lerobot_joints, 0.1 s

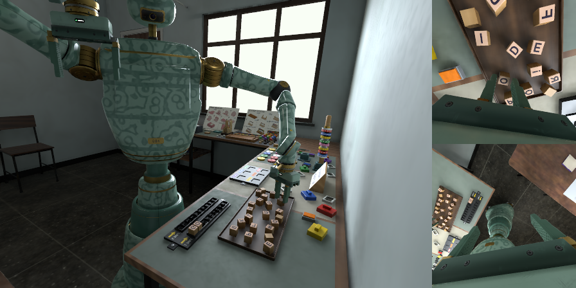R joints 124 39 -95 113 -102 115 -144, 385 -147 469, 0 0 -100, 0 -100 0, 110. L joints 55 76 -97 94 88 -54 -35, 318 478 37, -1 0 -100, -96 -27 1, 31. Torso joints 382. Base. Camera 965 6 437, -93 27 -24, 27 96 4
{"right_j1.pos": 124.1, "right_j2.pos": 38.9, "right_j3.pos": -95.0, "right_j4.pos": 113.1, "right_j5.pos": -101.8, "right_j6.pos": 114.7, "right_j7.pos": -144.0, "right_grip.pos": 100, "left_j1.pos": 55.0, "left_j2.pos": 76.1, "left_j3.pos": -97.1, "left_j4.pos": 94.0, "left_j5.pos": 87.9, "left_j6.pos": -53.8, "left_j7.pos": -34.9, "left_grip.pos": 28, "t1.pos": 382.3, "forward.pos": 0.0, "left.pos": 0.0, "turn_left.pos": 0.0}

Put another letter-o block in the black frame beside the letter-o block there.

{"right_j1.pos": 124.0, "right_j2.pos": 39.0, "right_j3.pos": -95.0, "right_j4.pos": 113.1, "right_j5.pos": -101.8, "right_j6.pos": 114.7, "right_j7.pos": -143.9, "right_grip.pos": 100, "left_j1.pos": 56.5, "left_j2.pos": 74.6, "left_j3.pos": -100.4, "left_j4.pos": 92.2, "left_j5.pos": 87.3, "left_j6.pos": -51.4, "left_j7.pos": -35.2, "left_grip.pos": 28, "t1.pos": 382.8, "forward.pos": 0.0, "left.pos": 0.0, "turn_left.pos": 0.0}
